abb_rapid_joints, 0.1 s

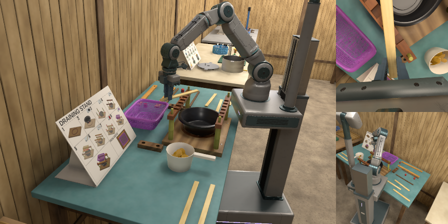R joints -3 36 32 91 -22 58 1, 556 233 234, 0 0 -100, -65 76 0, 19. Torso joints 533. Base. Camera 552 1534 771, 0 -90 -43, -100 -2 4
MoveAbsJ [-3.2,36.3,31.9,91.5,-21.8,58.4,1.2], vmax, fine, tool0;
g_MoveTo 18.8;
Set_torso [532.5];
Set_base [0.0,0.0,0.0];

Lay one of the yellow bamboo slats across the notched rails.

MoveAbsJ [-5.7,33.0,28.4,95.5,-18.5,56.1,15.7], vmax, fine, tool0;
g_MoveTo 9.6;
